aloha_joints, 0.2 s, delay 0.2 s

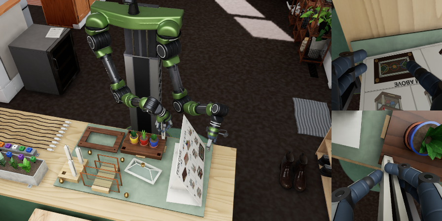R joints -52 28 92 35 -95 131, 381 260 949, -1 1 -100, 37 -93 -1, 7, tips 0 -14 145, 12 5 144, -12 16 147. L joints 51 18 107 37 -103 131, 435 559 948, 0 0 -100, 97 -24 0, 59, tips 0 39 145, 12 -38 147, -12 -38 147. Torso joints 600. Base. Camera 1598 513 2301, -71 -14 -69, -21 98 1
[0.893, 0.318, 1.876, 0.642, -1.797, 2.282, 0.47, 0.000, 0.039, 0.145, 0.012, -0.038, 0.147, -0.012, -0.038, 0.147, -0.900, 0.486, 1.606, 0.606, -1.666, 2.282, 0.06, 0.000, -0.014, 0.145, 0.012, 0.005, 0.144, -0.012, 0.016, 0.147, 0.600, 0.000, 0.000, 0.000]

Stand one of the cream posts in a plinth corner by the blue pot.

[0.893, 0.319, 1.875, 0.642, -1.797, 2.282, 0.48, 0.000, 0.038, 0.145, 0.012, -0.037, 0.147, -0.012, -0.038, 0.147, -0.905, 0.491, 1.590, 0.603, -1.656, 2.280, 0.00, 0.000, -0.006, 0.142, 0.012, 0.004, 0.143, -0.012, 0.000, 0.140, 0.600, 0.000, 0.000, 0.000]
